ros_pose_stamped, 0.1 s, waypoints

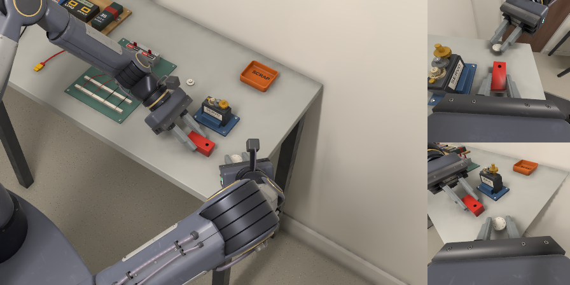R 597 -19 24, 38 74 -55, 89 -46 0, 30. L 560 86 18, 23 -79 -57, -96 -29 0, 29. Camera 24 -586 1174, 39 45 -80, 77 -63 3
right_pose: {position: {x: 0.5968, y: -0.0188, z: 0.0244}, orientation: {x: -0.752, y: -0.459, z: -0.404, w: 0.249}}
right_gripper: {position: 0.0304}
left_pose: {position: {x: 0.5599, y: 0.0858, z: 0.0180}, orientation: {x: 0.711, y: -0.530, z: 0.370, w: 0.277}}
left_gripper: {position: 0.0295}

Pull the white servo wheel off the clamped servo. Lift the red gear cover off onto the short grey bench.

right_pose: {position: {x: 0.5967, y: -0.0195, z: 0.0245}, orientation: {x: -0.754, y: -0.455, z: -0.404, w: 0.248}}
right_gripper: {position: 0.0003}
left_pose: {position: {x: 0.5597, y: 0.0856, z: 0.0184}, orientation: {x: 0.713, y: -0.529, z: 0.369, w: 0.277}}
left_gripper: {position: 0.0445}
